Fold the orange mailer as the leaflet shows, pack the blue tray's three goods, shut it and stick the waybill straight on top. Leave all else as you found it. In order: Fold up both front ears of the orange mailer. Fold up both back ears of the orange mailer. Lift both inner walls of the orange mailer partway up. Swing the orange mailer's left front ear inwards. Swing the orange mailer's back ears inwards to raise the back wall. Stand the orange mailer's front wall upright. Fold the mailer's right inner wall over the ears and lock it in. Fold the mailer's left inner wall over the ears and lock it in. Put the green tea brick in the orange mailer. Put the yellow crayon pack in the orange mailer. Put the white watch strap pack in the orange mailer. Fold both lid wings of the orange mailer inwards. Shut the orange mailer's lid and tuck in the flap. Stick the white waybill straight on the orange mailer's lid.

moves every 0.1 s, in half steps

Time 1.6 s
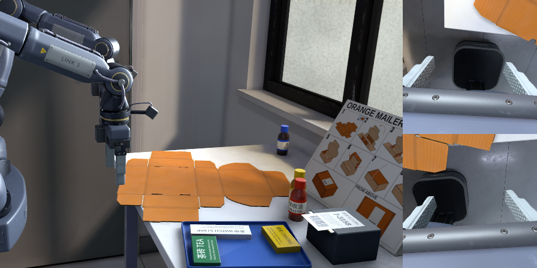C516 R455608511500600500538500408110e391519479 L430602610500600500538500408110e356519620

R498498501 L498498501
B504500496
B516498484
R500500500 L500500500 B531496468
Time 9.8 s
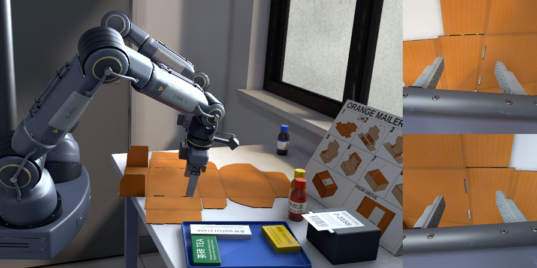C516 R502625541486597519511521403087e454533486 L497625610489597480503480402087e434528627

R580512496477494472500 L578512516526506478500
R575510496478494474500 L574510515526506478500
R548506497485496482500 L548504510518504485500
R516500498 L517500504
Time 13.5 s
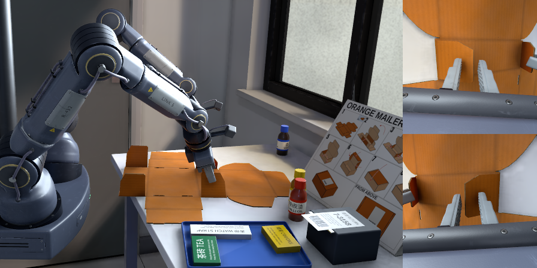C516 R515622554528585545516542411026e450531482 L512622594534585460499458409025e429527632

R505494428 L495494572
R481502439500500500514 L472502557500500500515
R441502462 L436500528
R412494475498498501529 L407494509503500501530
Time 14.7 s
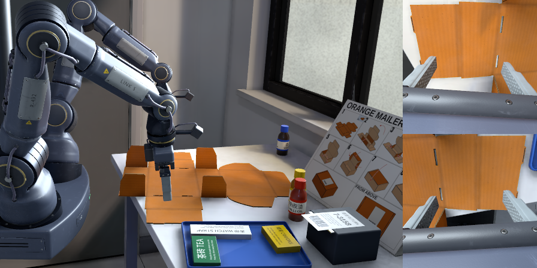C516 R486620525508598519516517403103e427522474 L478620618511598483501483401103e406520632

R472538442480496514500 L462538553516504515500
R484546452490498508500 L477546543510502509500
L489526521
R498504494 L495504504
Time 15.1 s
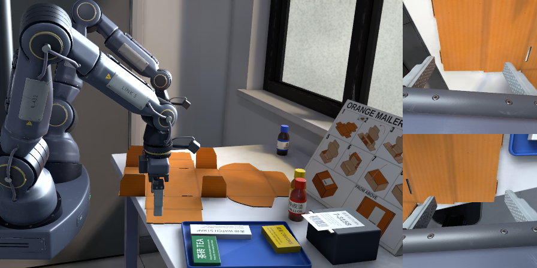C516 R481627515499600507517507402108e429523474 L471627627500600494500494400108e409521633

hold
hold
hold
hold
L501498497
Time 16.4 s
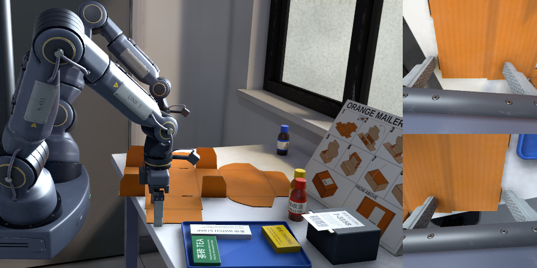C516 R481634516499600505518505402109e435525475 L471634627501600495501495400108e414522634

R498504511 L498508488
R497502514 L499506485
R498500511504500499500 L499502485496500500500
R498492507506500493500 L497496486493500494500
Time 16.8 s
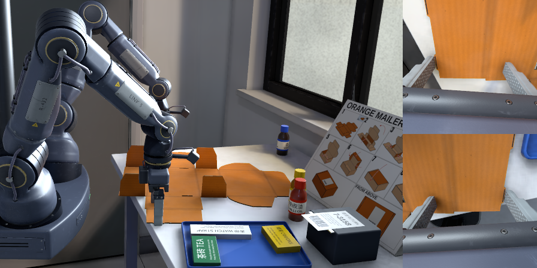C516 R481634517500600504517504402109e436525476 L471634627501600496501496400109e414522633

R498486505510500486500 L498488488493500486500
R498482505512500474500 L498484490492500473500
R498482507513502467500 L499480492491498465500
R497476510516502468500 L499478492489498466500
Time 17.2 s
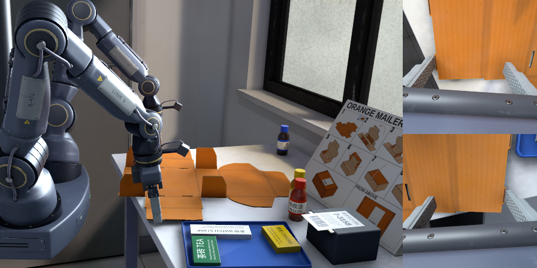C516 R481631517517598511517508402110e427522474 L471632626519598492502492400109e405520633

R497468510519502472500 L500470489487498471500
R499450515520500480500 L500450483483500478500
R498430522522500490500 L501430474480500486500
R496416536523500498500 L503416463478500493500
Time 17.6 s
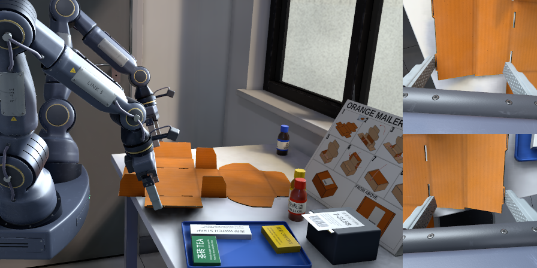C516 R480620520529593523517518403109e413519472 L471621623532593483501481402109e392518631

R495410549523498500493 L505410449477502496494
R493412562522498501500 L504412437478502498500
R493418569520498501475 L506420430480502497475
R493432577518498502500 L507432421482502498500
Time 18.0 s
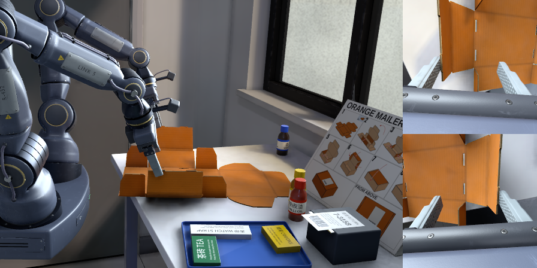C516 R479603532528589535517531407084e404518472 L473604611534589470500468405084e383518629

R493450584515500501474 L507448416487502499473
R492474588511500500500 L508474412491500499500
R493494590506500500472 L511494409494500500473
R492518593 L510518407
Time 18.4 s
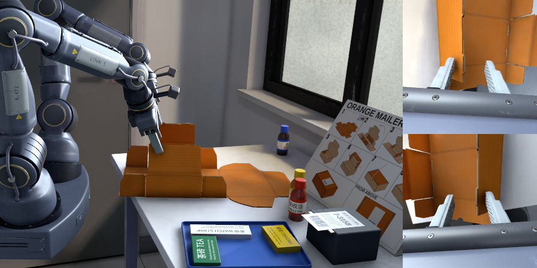C516 R478599548528587540517537408049e410518473 L474599595534588466500463407048e383518629

R494530581 L509530420
R498516522 L502516478
R504490454 L495490544
R506482412 L489480585
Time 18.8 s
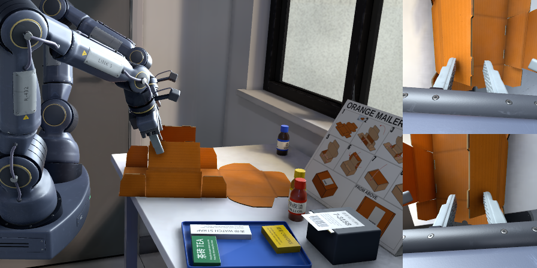C516 R478602553528587540517537409042e415519475 L475602590534587465500463407042e387518630

R508490405500500500500 L487490592
R508508407496500501500 L492508593504500499500
R508520412494500500500 L492520588508500499500
R507532414489500500500 L490532587511500500500
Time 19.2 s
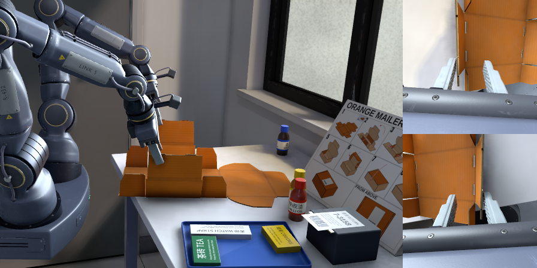C516 R480603532528588538517535408042e404518472 L473603611534588467500465406042e382518629

R502530420489500500500 L487530580510500503500
R492486439 L477488560507500502500
R484438468499500503491 L468442533504504500506
R497438520508498510500 L466440506513522500500
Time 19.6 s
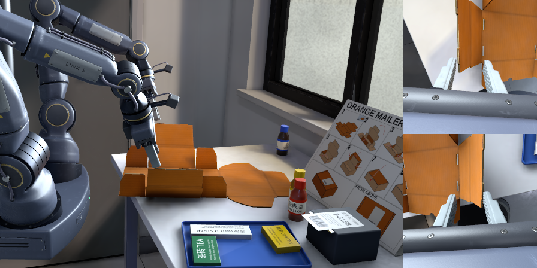C516 R479598522527590536517532407042e396518473 L468599622533590471498470405042e378518627

R520472571515496522483 L474468486520542501513
R535506600519496529500 L482494475525554504500
R531516606519498527480 L483500470527558503508
R520528606516498520500 L477502466527560503500
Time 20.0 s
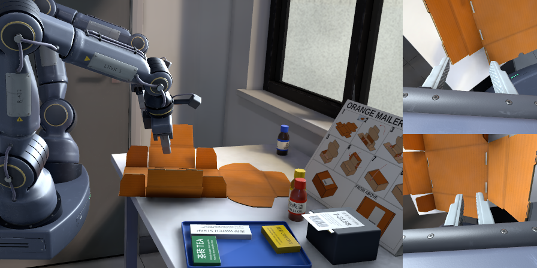C516 R484598539511588546512545411019e416519473 L465597617523594476466485407063e376519627

R508540602510498511496 L477502466526558501507
R502550602507498508500 L479504467526558501500
R496552599507498506495e589526533 L482508468526558501508
R496554599507498506500 L483514470527558503500
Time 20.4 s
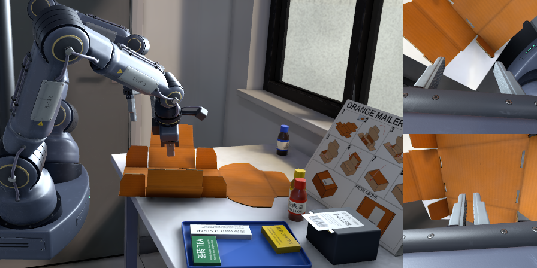C516 R485609562503586552510551415010e435523478 L460599610513598488428501431078e378519629

R496554598507498506497 L485518471524558502511
R496554599507498506500 L488532468520560501500
R496554598507498506495 L490548467516562503511
R496554598507498506500 L494560468514562503500
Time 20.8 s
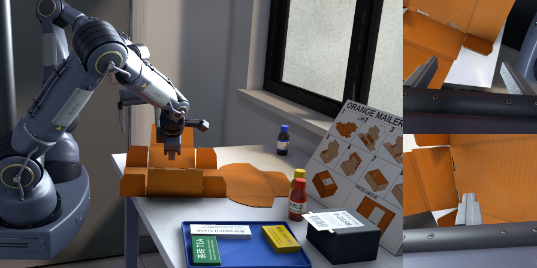C516 R485621582497584555509555417000e451530490 L458607604509600498405507469100e384519630

R495550589507498506500 L498560473512558504500
R496532557 L500540483507536502500
R497510520503500501500 L499514492503514501500
R498498501
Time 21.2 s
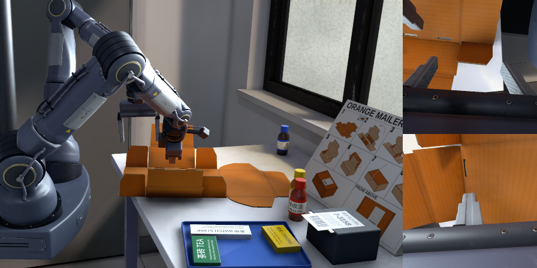C516 R485626593495582557508557418000e459536500 L458614601507600501401507491100e392518631

hold
R499504498 L500502500
R499522498 L500524500
R499544496 L499548498
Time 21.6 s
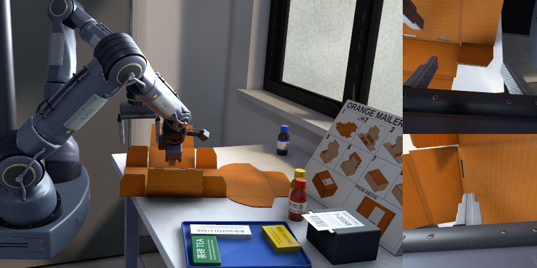C516 R485629592495582557508557418000e460537500 L459617601507600501401507491100e393518630

R499550496 L501562497
R499538498 L503558497
R499520498 L508536499
L517512500
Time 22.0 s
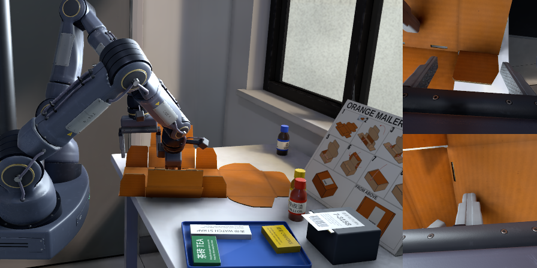C516 R485634592495581558508558419000e463539500 L460627601506600501401507491100e403519630

L525482499500500496500
L528464496501500491500
R497518499 L536456493500500487500
L542460493500500487500
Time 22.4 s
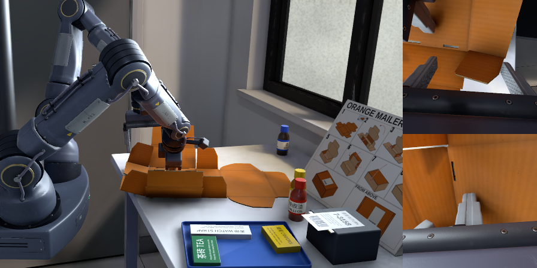C516 R485634592496581558508558419000e463540500 L464621600509600501401510491101e402518630

L547464495501500487500
L552470496501500487500
L557478498501500485500
L559484499501500485500
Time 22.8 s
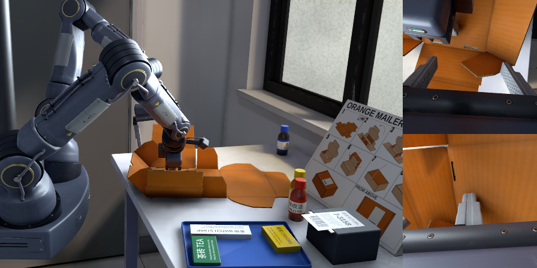C516 R485634592496581558508558419000e463540500 L474614599516599502402516491100e404519630

L558494502501500485500
L559500504501500485500
L556506507501500485500
L552510508501500485500
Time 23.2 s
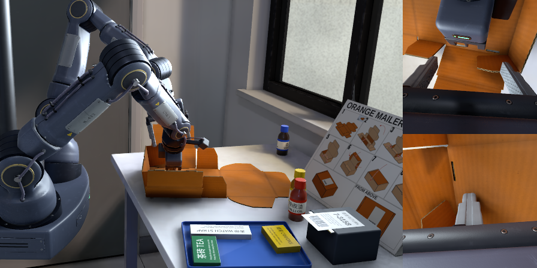C516 R485634592496581558508558419000e463540500 L485613599523597502403523491100e409519629

L533512507
L515512505501500491500
hold
L503510503
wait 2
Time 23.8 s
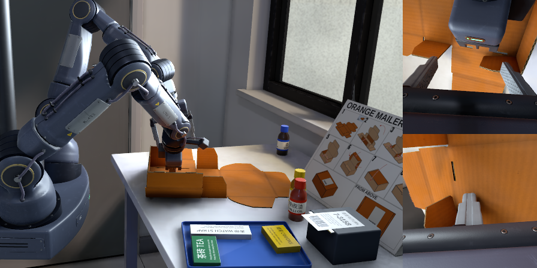C516 R485634592496581558508558419000e463540500 L488614600525597503404525491100e412520629

R502488478493498503500
R512458457489498504500
R531444435481498507500
R544444430476496509500
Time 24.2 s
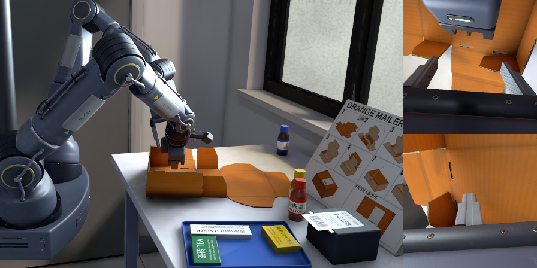C516 R487629587494584554507555417000e459536497 L488614600524597503403524491100e412520629

R551452425472496510500
R551454425470496511500
R552454423470496511500
R551458425471496513510
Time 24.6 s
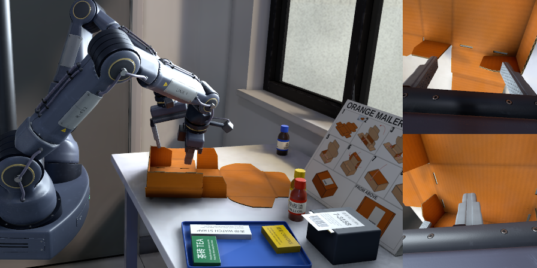C516 R497619571486592537506538408000e458535497 L488614600524597503403524491100e412520629

R556468426475494514500
R562480430480494516527
R567498433485494516500
R569510438488492519529
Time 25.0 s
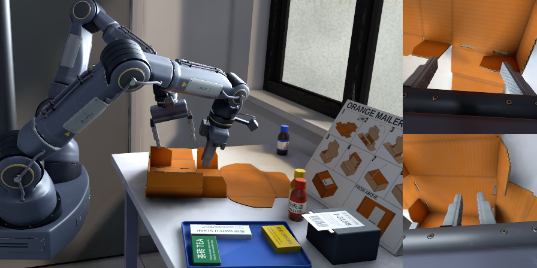C516 R510613556475594521507524403022e465541500 L488614600524597503403524491100e412520629

R568516441490492519500
R565514444492494518500
R542508463495496510500
R514504486
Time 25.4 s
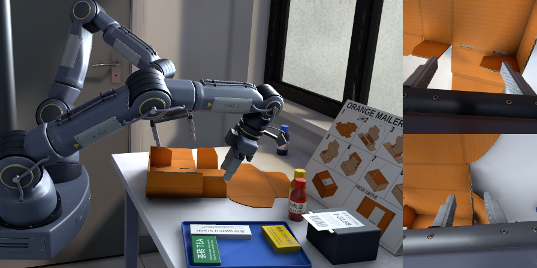C516 R524616544461591514509518402044e475556505 L488614600524597503403524491100e412520629

hold
hold
hold
hold
R499498503
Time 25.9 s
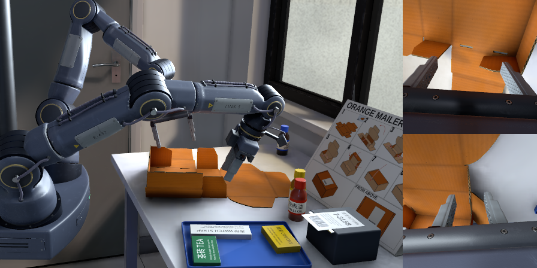C516 R524616544461591513509518402044e475556505 L488614600524597503403524491100e412520629

hold
hold
hold
R491518503500502500488
R483536506500502500476
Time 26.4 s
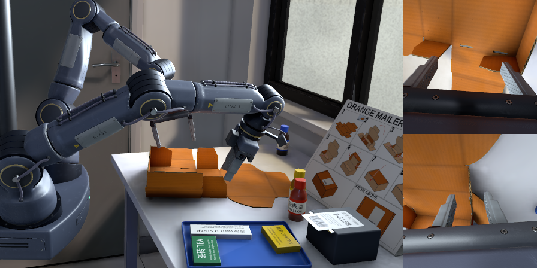C516 R524617544462591514509518402044e475556505 L488614600524597503403524491100e412520629

R479546506
R481542505500502500460
R488526502500502500470
R494510500
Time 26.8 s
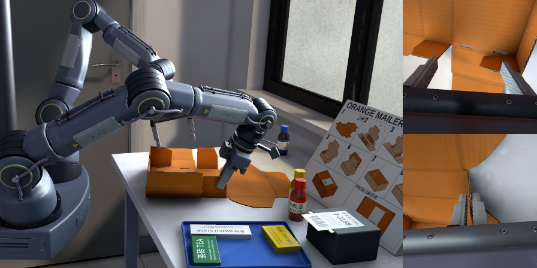C516 R520625545461591514508518402008e475555503 L488614600524597503403524491100e412520629

hold
R498498501499500496500e499498492
R492492501496500478500
R484484502493502458500
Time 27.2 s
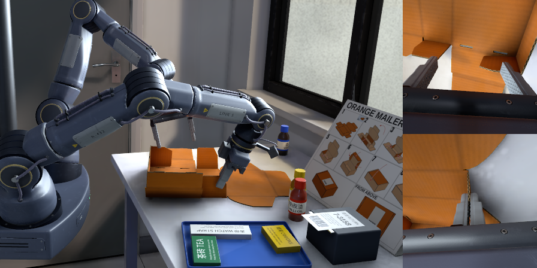C516 R520625545466593513508517402002e473552501 L488614600524597503403524491100e412520629

R475480503491502448500
R474482503491502448500
R472484504491504446500
R472486504491504448500
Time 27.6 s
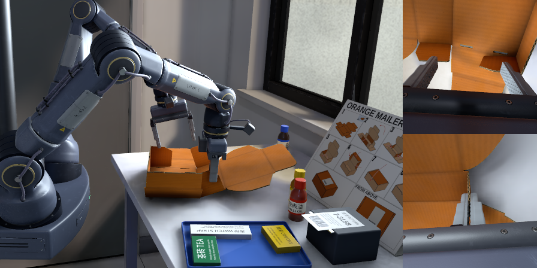C516 R515621546505600506510505401002e456533497 L488614600524597503403525491100e412520629

R469490503493506447500
R469492503493508447500
R467496504496508448500
R467500504496508448500 L501510502500500494500
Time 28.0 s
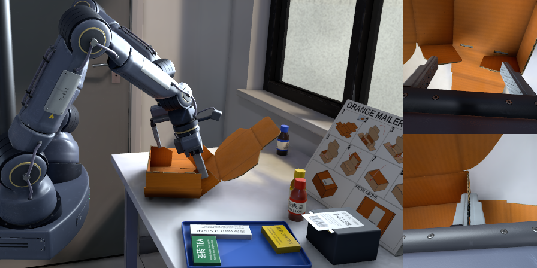C516 R510620546537593500505498400002e440522501 L488614600525597503404525491099e412520629

R467504504497508452500
R469506503497510456500e441484577
R475506503500506470500e456492565
R488504502500502489500e481498530
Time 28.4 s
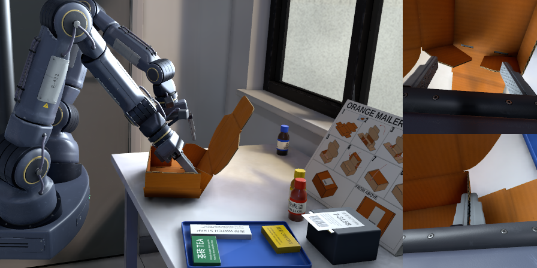C516 R504619546569573494496495400002e427518514 L488614600525597503404525491099e412520629

hold
hold
L501516504499498503500
L504522505497496514500
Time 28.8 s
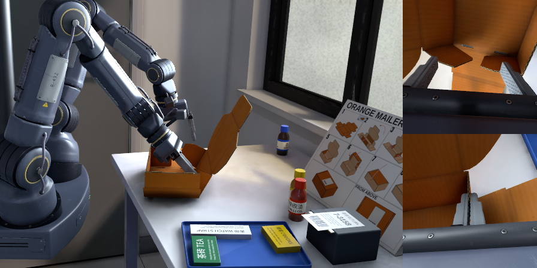C516 R504619547569572494496495400002e427518515 L488614600524597502403524491099e412520629

L505526509496496518500
R499504503501500502526 L505522509497496516497
L501514504498498511500
hold
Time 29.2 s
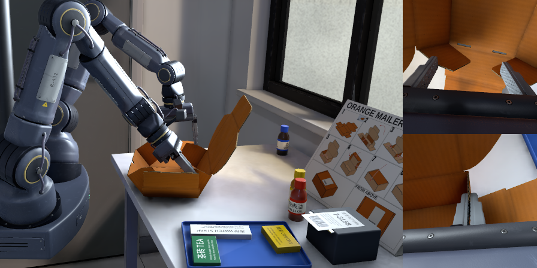C516 R503620547568573494496496400008e427518514 L490616602514599501402514488097e418522629

hold
hold
hold
hold
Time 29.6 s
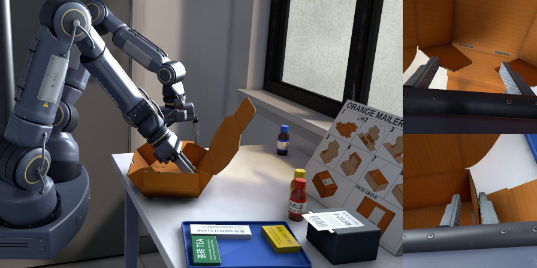C516 R504620547568573495497496400028e427518515 L490616602515599501402515488097e418522629

hold
R496494500 L489516498499500509495
R477474500 L486516497500502511500
R457454499501500502493 L482516496500502511487
R450446487506494511500 L482518496500504511500
